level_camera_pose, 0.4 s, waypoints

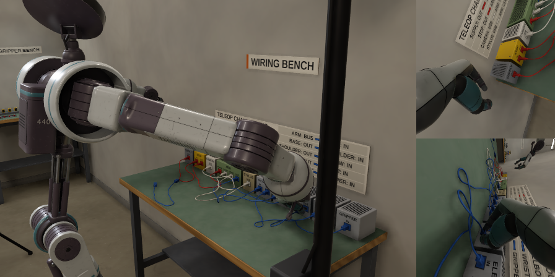R 347 687 1393, 57 70 43, -59 -2 81, 2, tips 22 43 153, 24 75 155, 9 56 78. L -216 536 2162, -2 92 38, -100 0 -5, 14, tips 21 -34 153, 23 -83 155, 9 -54 93. Base. Camera 739, 0 27 96, 100 2 0
R587672598557570543441498581002t500500500i500500500m500500500 L446634790498592538400500495014t500500500i500500500m500500500 B500500500

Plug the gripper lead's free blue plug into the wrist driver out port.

R587672599557569543441498581000t501507498i501494499 Lt500501500
